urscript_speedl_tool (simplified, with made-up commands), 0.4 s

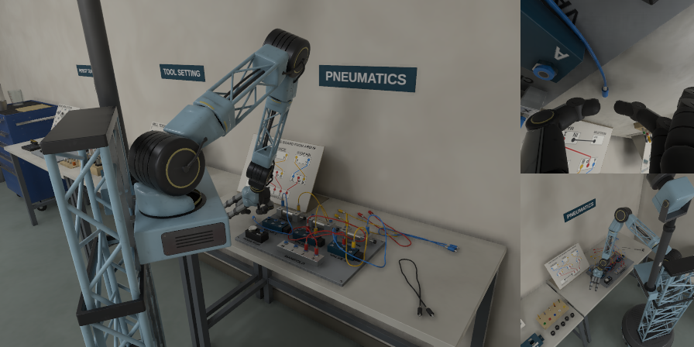R -76 758 1475, -16 86 48, -98 -10 -14, 21, tips 0 -23 158, 30 123 158, 0 21 160, -30 123 158. Camera 795, -2 37 93, 100 6 0

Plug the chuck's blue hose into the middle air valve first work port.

speedl(in_tool([0.029, -0.007, 0.045, 0.00, 0.00, 0.00]), a=5)
rq_move(220)
set_thumb([0.000, 0.000, 0.000])
set_index([0.000, 0.000, 0.000])
set_middle([0.000, 0.000, 0.000])
set_ring([0.000, 0.000, 0.000])
